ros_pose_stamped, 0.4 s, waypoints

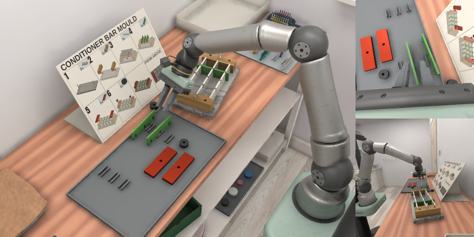R 587 99 119, 12 60 -79, 98 -19 0, 20. Camera -25 836 1062, 41 -55 -72, -80 -60 0
pose: {position: {x: 0.5866, y: 0.0994, z: 0.1185}, orientation: {x: -0.731, y: -0.600, z: -0.250, w: 0.208}}
gripper: {position: 0.0202}

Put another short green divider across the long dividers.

pose: {position: {x: 0.5819, y: 0.1454, z: 0.0743}, orientation: {x: -0.668, y: -0.668, z: -0.232, w: 0.232}}
